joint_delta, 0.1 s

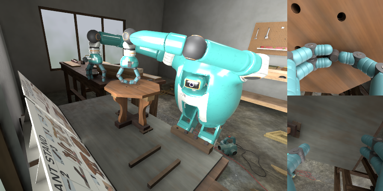R joints 100 86 -73 82 102 -94 87, 516 -429 1017, 0 1 -100, 38 -93 -1, 87, tips 0 -53 145, 12 52 146, -12 52 147. L joints 126 4 -73 52 -78 93 37, 440 -205 1026, 1 -2 -100, 79 -62 2, 8, tips 0 13 129, 12 -12 130, -12 -13 130. Torso joints 442. Base. Camera 872 388 1248, -63 -69 -36, -75 66 5

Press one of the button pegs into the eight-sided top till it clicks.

R502500501498500498499501t500500500i500500500m500500500 L494495494498496495498492t500481488i500516491m500517489
